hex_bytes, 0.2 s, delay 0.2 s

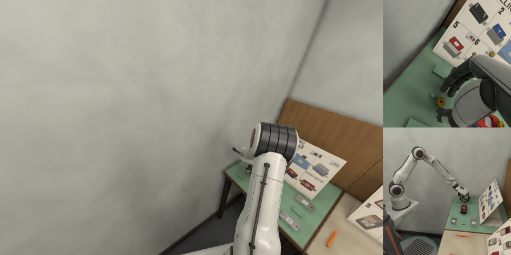R 430 803 623, 2 100 1, 87 -2 50, 36, tips 21 38 176, 34 95 178, 9 95 178, -14 57 94, -31 55 85. Base. Camera 840, 0 56 83, 100 0 0

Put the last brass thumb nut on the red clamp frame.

800801827800800800BD3800800800800800800800800800800800800800800800800800800
